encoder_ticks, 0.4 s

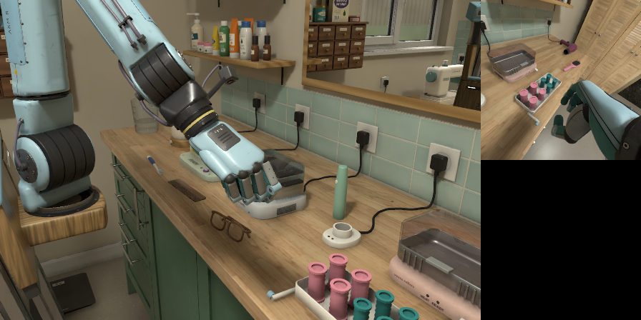R joints 60 -3 -1 138 60 6 -39, 468 -430 209, 30 6 -95, 25 -97 2, 13, tips 17 27 106, 18 66 108, 6 43 75, -10 40 67, -21 39 60. Torso joints 666. Camera 162 -920 483, 47 82 -34, 87 -50 0
2734,2018,2033,3622,2731,2114,1609,13,17,27,106,18,66,108,6,43,75,-10,40,67,-21,39,60,666

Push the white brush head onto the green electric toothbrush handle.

2706,2044,2040,3645,2733,2025,1703,13,17,27,106,18,67,108,6,43,75,-10,41,66,-21,39,60,666
